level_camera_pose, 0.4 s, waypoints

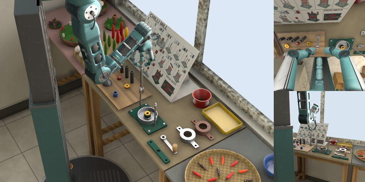R 26 1374 1684, 0 100 -1, 1 -1 -100, 28, tips 0 -22 152, 20 11 152, -19 11 152. Base. Camera 1590, 0 68 73, 100 0 0
R506844671500600499501499400028t500500500i500500500m500500500 B500500500

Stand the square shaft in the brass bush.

R506845673500600500505500400029
